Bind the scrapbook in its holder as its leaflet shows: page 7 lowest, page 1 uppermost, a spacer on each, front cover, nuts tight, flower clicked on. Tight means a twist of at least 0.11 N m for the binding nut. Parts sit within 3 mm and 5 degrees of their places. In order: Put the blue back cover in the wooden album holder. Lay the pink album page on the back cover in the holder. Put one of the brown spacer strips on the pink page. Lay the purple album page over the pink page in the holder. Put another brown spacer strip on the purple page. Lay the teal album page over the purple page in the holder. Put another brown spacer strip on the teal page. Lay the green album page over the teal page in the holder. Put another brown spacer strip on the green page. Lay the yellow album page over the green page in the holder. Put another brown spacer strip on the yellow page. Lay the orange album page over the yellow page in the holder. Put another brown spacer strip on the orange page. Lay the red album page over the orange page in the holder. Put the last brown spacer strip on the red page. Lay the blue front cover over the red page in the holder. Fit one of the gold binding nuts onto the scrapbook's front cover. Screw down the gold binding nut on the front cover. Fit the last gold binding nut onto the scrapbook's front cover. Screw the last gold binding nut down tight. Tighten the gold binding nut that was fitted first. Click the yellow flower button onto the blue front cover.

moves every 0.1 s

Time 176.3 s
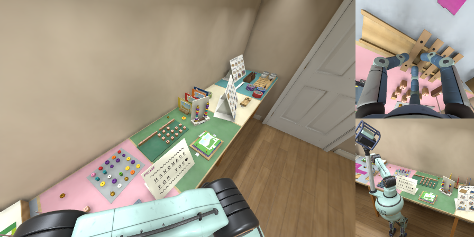C542 R374673225500600500427500568029t500477647i520512647m481511647e447570250

R500511499
R500511499
R500510500
R500508500
R500506500
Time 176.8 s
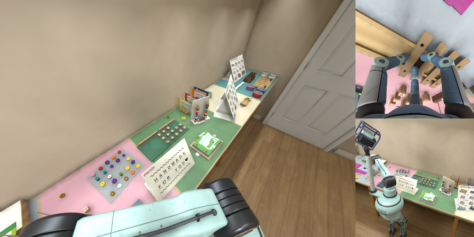C542 R374678225500600500427500568028t500477647i518511646m481512647e446573250

R500506500
hold
Ri503500501m498500500
Rt500501500i504500501
Ri505500502
Ri503500501m502497501
hold
Rt500500499m503497501
Rm504496500
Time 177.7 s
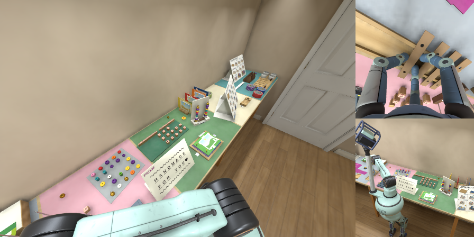C542 R374679225500600500427500568026t500476647i517511646m484510647e446574250

Ri502500501m505496500
Rt500499500
Rt500502499i498499499m503498498
Rm501498498
Rt500504499i499498499
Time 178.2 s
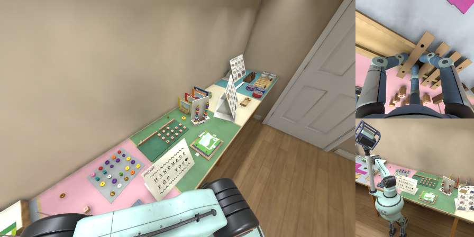C542 R374679225500600500427500568024t500476646i516510645m486509646e446574250

Rt500502500i500498500m500499500
R500498499t500502500
R499494500m501498500
R500486502500501500500
R502477507500501499500
R507472518500502497500
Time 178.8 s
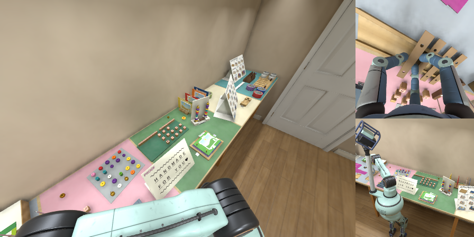C542 R375673227501600500427500569024t500476647i517510646m487509647e447570251

R512471532501504495500
R518472544501506494500
R521474551500506493500
R523476554500507493500
R524477555500508493500
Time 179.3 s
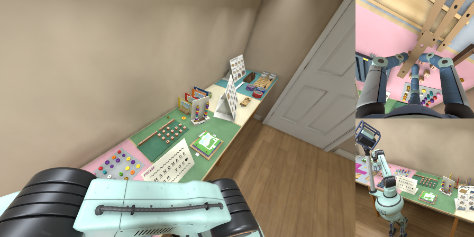C542 R384659250511599500435507576024t500476647i517510646m487509647e452554264

R525478555500508493500
R526480556500508494500
R526482557499509495500
R527484557499510496500
R527487557499510496500
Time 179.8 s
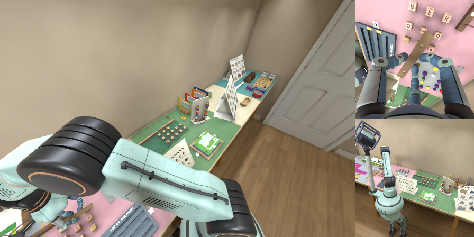C542 R398648280519598496449514585024t500476647i517510646m487509647e461541281

R527489557499510497500
R528490557499511498500
R529492557500511499500
R530494557500511500500
R530496557500512501500
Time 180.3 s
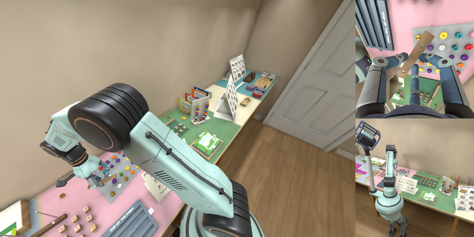C542 R414643310520597489468517593024t500476647i517510646m487509647e471534296

R531498556501512502500
R533499556501512502500
R534500554501512502500
R535502553502512502500
R538503553503512502500
